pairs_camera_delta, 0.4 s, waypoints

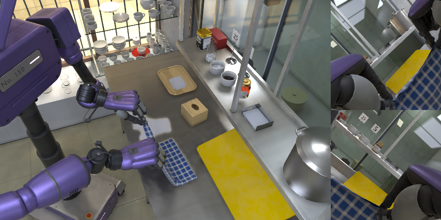R -26 248 1353, 51 48 71, 79 -60 -15, 0, tips 27 67 219, 29 93 221, 11 79 110, -17 75 98, -38 73 89. L -124 61 1530, 51 56 65, -86 29 42, 0, tips 27 -65 218, 29 -91 220, 11 -79 109, -18 -75 98, -38 -73 89. Camera 1476, -1 -69 -73

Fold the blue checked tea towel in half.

R: position x=-52 y=+47 z=+21 rotation rx=-0.2 ry=-1.1 rz=+0.7 thumb thumb_x=+1 thumb_y=+16 thumb_z=-5 index index_x=+2 index_y=-16 index_z=-5 middle middle_x=+0 middle_y=+0 middle_z=+0 ring ring_x=+0 ring_y=+1 ring_z=-1 little little_x=+1 little_y=-1 little_z=+1 | L: position x=-51 y=+46 z=+21 rotation rx=+0.9 ry=-1.2 rz=-1.2 grip=+1 thumb thumb_x=+1 thumb_y=-15 thumb_z=-4 index index_x=+3 index_y=+14 index_z=-4 middle middle_x=+0 middle_y=+0 middle_z=+0 ring ring_x=+0 ring_y=+0 ring_z=-1 little little_x=+1 little_y=+0 little_z=+0
